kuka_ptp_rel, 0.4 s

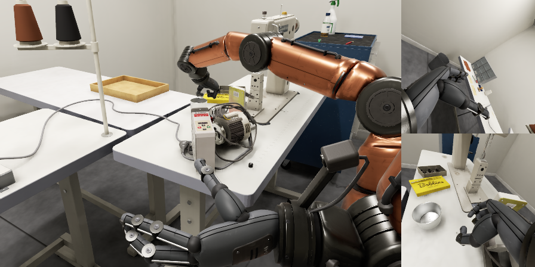R joints 58 56 -11 36 -44 68 144, 224 -823 107, 10 -50 -86, -99 -3 -10, 15, tips 14 20 90, 14 59 91, 5 37 62, -8 34 56. L joints -36 36 -26 139 -9 -75 106, 492 -1 280, 52 -83 17, -84 -47 28, 81, tips 13 10 103, 18 -89 104, 3 -89 105, -11 -90 102. Torso joints 53. Camera 524 257 471, -23 -88 -42, -97 25 1

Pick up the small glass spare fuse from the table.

R: PTP_REL {A1 -0.23, A2 -0.95, A3 0.00, A4 1.03, A5 -0.14, A6 0.00, A7 0.11}
L: PTP_REL {A1 -0.29, A2 -0.92, A3 0.01, A4 0.01, A5 0.08, A6 0.91, A7 -0.22}
SET_torso({t1 -35.7})
